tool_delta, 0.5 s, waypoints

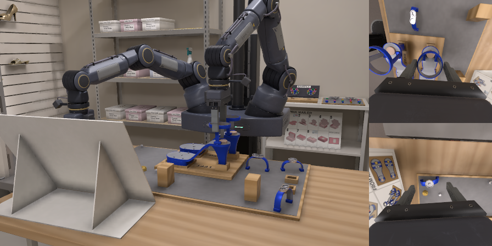R -353 315 1085, 0 100 0, 29 0 96, 82. L 110 245 1065, 1 100 1, -41 1 -91, 69. Base. Camera 1199, 0 22 98, 100 2 0

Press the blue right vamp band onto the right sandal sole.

R500500500 L504501465499500500500 B500500500
